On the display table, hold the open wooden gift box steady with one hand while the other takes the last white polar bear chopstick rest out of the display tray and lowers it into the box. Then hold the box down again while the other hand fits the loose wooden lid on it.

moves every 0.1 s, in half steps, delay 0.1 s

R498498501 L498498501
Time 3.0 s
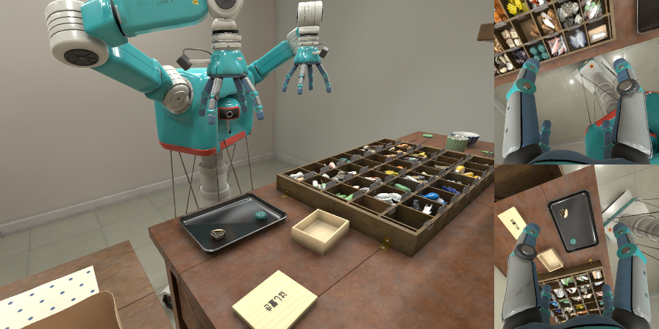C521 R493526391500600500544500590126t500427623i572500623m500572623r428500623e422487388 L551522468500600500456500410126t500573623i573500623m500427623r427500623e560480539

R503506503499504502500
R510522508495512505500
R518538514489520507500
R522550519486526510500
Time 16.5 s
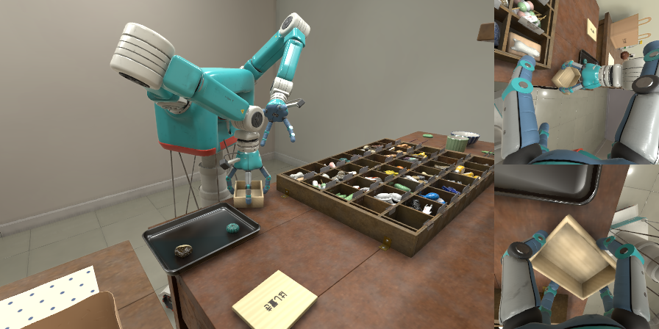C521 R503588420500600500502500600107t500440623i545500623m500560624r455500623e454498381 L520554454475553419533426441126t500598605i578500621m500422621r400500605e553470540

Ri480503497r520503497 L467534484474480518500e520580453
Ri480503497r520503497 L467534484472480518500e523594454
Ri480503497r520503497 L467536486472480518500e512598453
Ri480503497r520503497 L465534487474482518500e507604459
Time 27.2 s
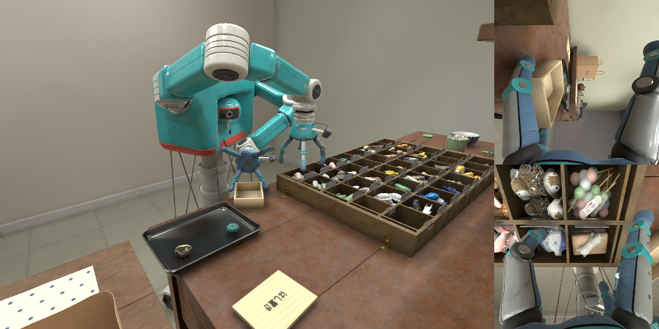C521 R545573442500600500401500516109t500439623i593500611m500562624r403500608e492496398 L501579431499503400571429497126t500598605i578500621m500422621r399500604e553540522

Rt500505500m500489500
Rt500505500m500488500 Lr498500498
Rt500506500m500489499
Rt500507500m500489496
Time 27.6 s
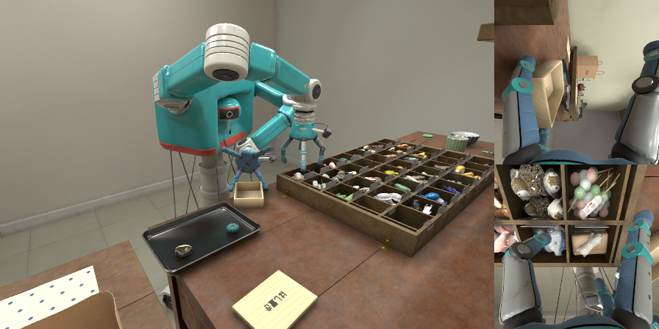C521 R545573442500600500401500516091t500446623i593500611m500550624r403500608e492496398 L501579431499503400571429497126t500598605i578500621m500422621r398500603e553540522

Rt500508500m500488492
Rt500508500m500487489 Li498500501m500502501
Rt500508497m500488491 Li494500503m500506503
Rt500508495m500489495
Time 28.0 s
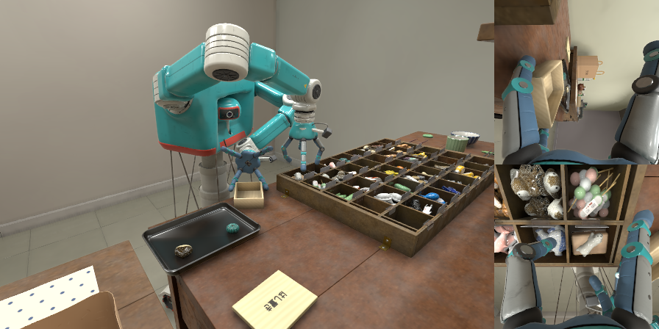C521 R545573442500600500401500516067t500455623i593500611m500535617r403500608e492496398 L501579431499503400571429497126t500598605i578500621m500422621r398500602e553540522

Rt500510491m500490498 Li495500502m500505502
Rt500512490m500488499 Li497500501m500503501
Rt500511493m500494500
Rt500508496m500495500 Li498500500m500502500
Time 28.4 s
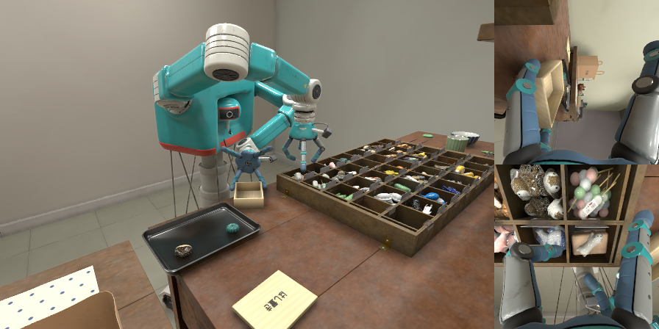C521 R545573442500600500401500516043t500467615i593500611m500523611r403500608e492496398 L501579431499503400571429497126t500598605i572500623m500428623r398500602e553540522

Rt500506499m500497500
Rt500505500 Li498500500m500502500
Rt500505500 Li497500501m500503501
Rt500507500 Li496500501m500504501
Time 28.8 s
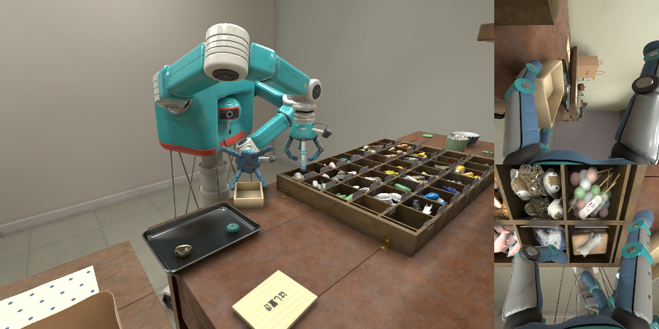C521 R545573442500600500401500516028t500476611i593500611m500518611r403500608e492496398 L501579431499503400571429497126t500598605i570500623m500430623r398500602e553540522

hold
Rt500502500 Li496500501m500504501
Rt500501499i503500498m500496498r501500501 Li495500501m500505501
Ri503500497m500498499 L498500501i494500501m500505501
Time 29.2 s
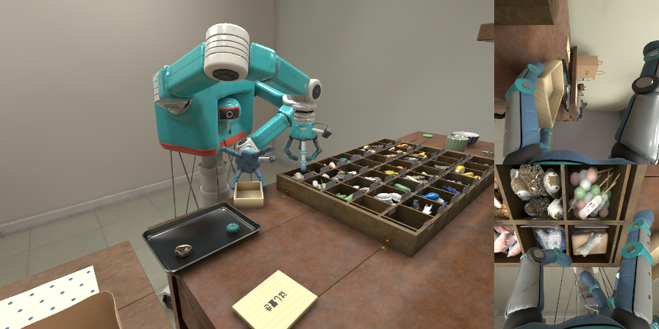C521 R545573442500600500401500516022t500482612i593500611m500517611r403500608e492496398 L501579431499503400571429497126t500598605i567500624m500433624r398500602e553540522

Rt500503498i502500498m500495497r502500502 L498502501i495500501
Rt500501501i502500498m500501501r499500500
Rt500501501m500502501
hold
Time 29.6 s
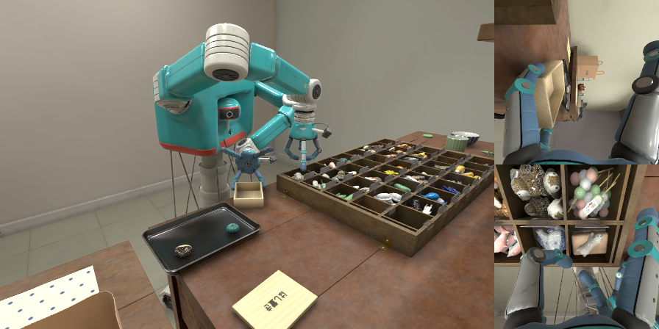C521 R545573442500600500401500516017t500483611i595500609m500514610r404500609e492496398 L501579431499503400571429497126t500598605i566500624m500434624r398500602e552541522

hold
R491504490494498500500
R484514478490496501500
R482524474488494501500
R484530478490496503500
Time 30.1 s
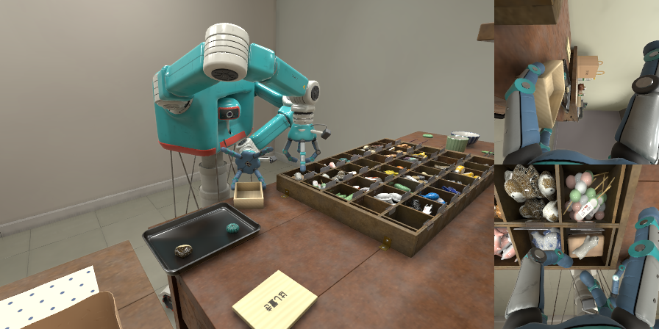C521 R544575440500600497401500514019t500484611i596500609m500516611r405500609e492496398 L501579431499503400571429497126t500598605i566500624m500434624r398500602e552541522

R490532486494498502500
R495530495
R498526499
R498522501
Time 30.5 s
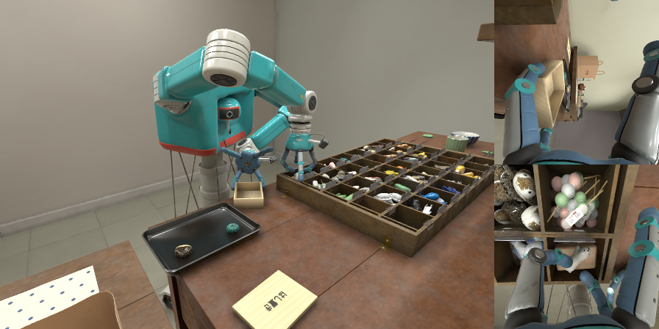C521 R542582436499600492401500512019t500484611i596500609m500516611r405500609e492500397 L501579431499503400571429497126t500598605i566500624m500434624r398500602e552541522

R499518502
R499512502e508502506
R497508503
Rm500503502
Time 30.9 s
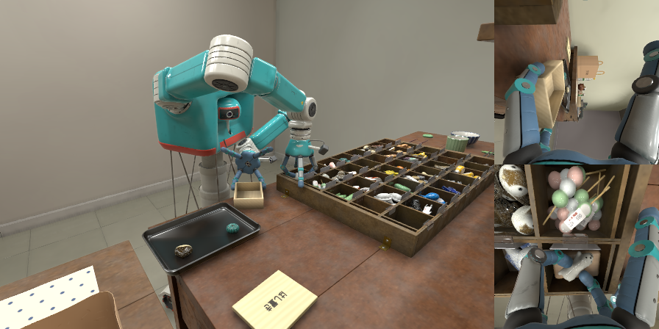C521 R542586436499600492401500512017t500484611i596500609m500514610r405500609e493501397 L501579431499503400571429497126t500598605i566500624m500434624r398500602e552541522

hold
Rm500504503
Rt500504500m500499502r499500499
Rt500505500m500497502
Rt500505500m500496501
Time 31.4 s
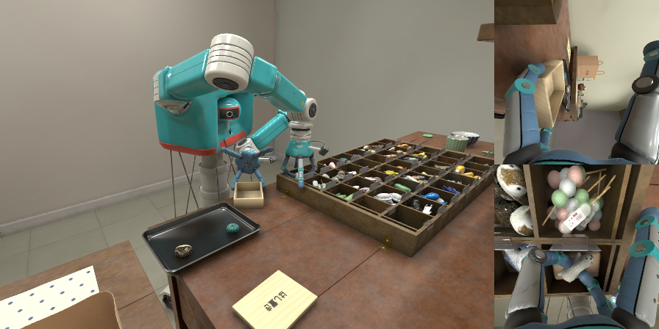C521 R542586436498600492401499512015t500485612i596500608m500513611r405500609e494501398 L501579431499503400571429497126t500598605i566500624m500434624r398500602e552541522

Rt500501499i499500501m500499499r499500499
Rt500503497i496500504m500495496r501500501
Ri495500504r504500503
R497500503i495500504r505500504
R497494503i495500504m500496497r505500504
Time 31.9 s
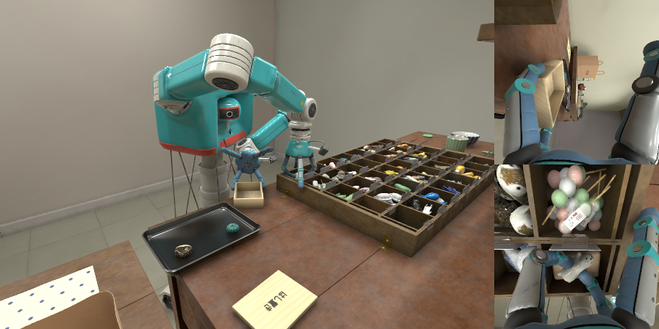C521 R542586436498600492401499512014t500485612i596500609m500513611r406500611e493501398 L501579431499503400571429497126t500598605i566500624m500434624r398500602e552541522

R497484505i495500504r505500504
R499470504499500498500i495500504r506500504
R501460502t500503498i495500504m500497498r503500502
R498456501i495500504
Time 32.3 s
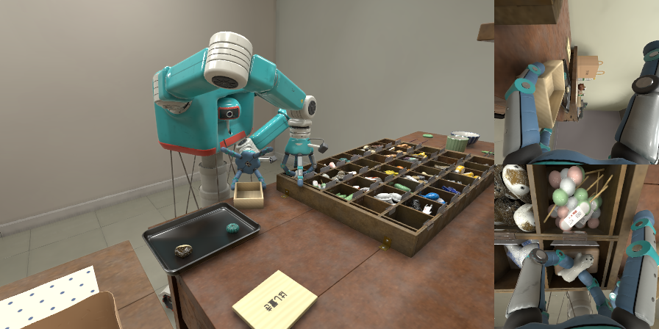C521 R542583436499600492401500512014t500485611i592500612m500513611r412500616e493500398 L501579431499503400571429497126t500598605i566500624m500434624r398500602e552541522

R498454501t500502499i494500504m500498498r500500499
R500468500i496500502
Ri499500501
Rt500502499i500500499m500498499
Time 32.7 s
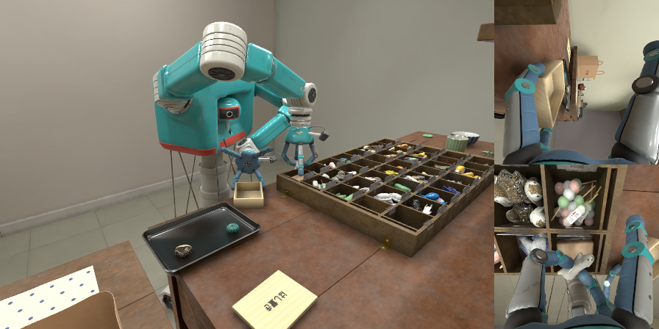C521 R542575436499600491401500512013t500486611i586500617m500512610r415500617e491496397 L501579431499503400571429497126t500598605i566500624m500434624r398500602e552541522

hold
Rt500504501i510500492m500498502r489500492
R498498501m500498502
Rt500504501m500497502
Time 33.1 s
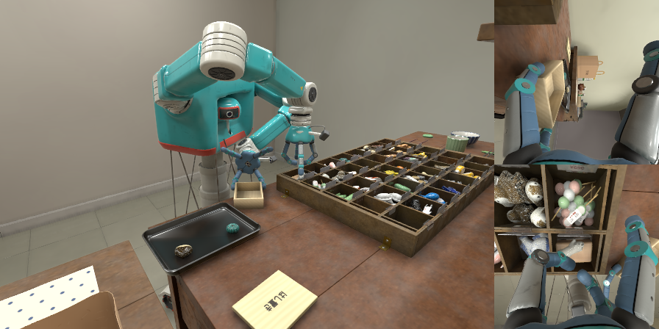C521 R542575436499600492401500512009t500489610i587500615m500511609r413500615e491496397 L501579431499503400571429497126t500598605i566500624m500434624r398500602e552541522

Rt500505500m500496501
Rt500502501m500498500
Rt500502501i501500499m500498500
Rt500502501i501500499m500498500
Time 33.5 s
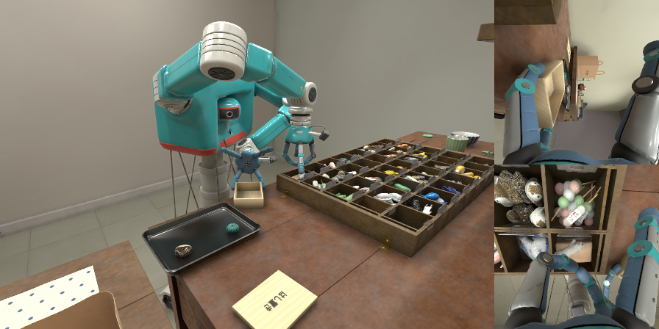C521 R542575436499600491401500512000t500494612i596500608m500507611r404500608e491496397 L501579431499503400571429497126t500598605i566500624m500434624r398500602e552541522

Rt500501502i501500499
Ri501500499
Rt500499502i501500499m500498500
Rt500499502i501500499
Rm500498500
hold
Rm500498500
hold
Rm500499500
Rm500499500
Rt500500501m500500501
Rt500492505m500508506
Rt500476511i499500501m500526513
Rt500455511m500546513
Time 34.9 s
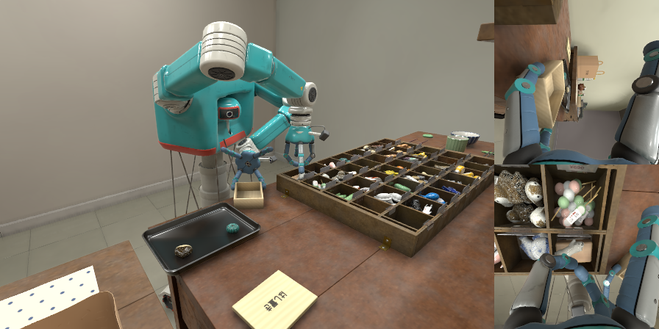C521 R542575436499600491401500512001t500492617i598500607m500506614r404500608e491496397 L501579431499503400571429497126t500598605i566500624m500434624r398500602e552541522

Rt500450505i498500502m500557506
Rt500463499i499500501m500546499
Rt500474495m500530495
Rt500486496
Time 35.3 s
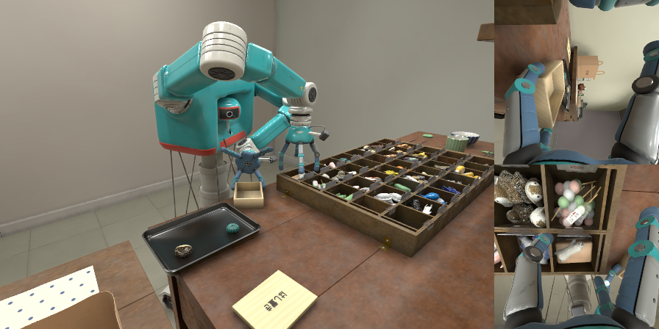C521 R542575436499600491401500512104t500441627i597500608m500559627r404500608e491496397 L501579431499503400571429497126t500598605i566500624m500434624r398500602e552541522

Rt500491497
hold
Rt500504500m500497500
Rt500513500m500488500
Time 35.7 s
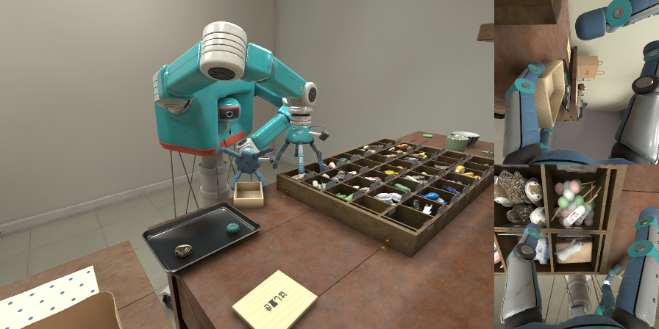C521 R542575436499600491401500512126t500427623i597500608m500572623r404500608e491496397 L501579431499503400571429497126t500598605i566500624m500434624r398500602e552541522

hold
Rt500510499m500490499
Rt500507499m500490499
Rt500505500m500490500
